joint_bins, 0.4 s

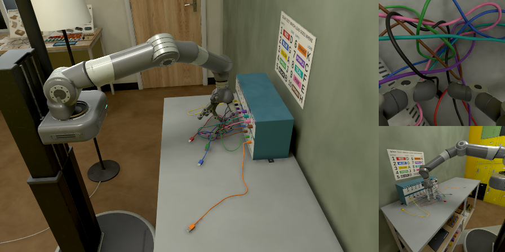R joints -4 72 43 67 -83 82 -110, 685 238 72, 2 -24 -97, -78 61 -17, 12, tips 0 -19 158, 30 125 157, 0 17 160, -30 125 157. Torso joints 890. Base. Camera 510 -1015 893, 0 83 -55, 100 -4 -5

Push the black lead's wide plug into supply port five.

126 135 125 122 128 123 128 21 128 128 128 128 128 128 128 128 128 128 128 128 128 128 128 128
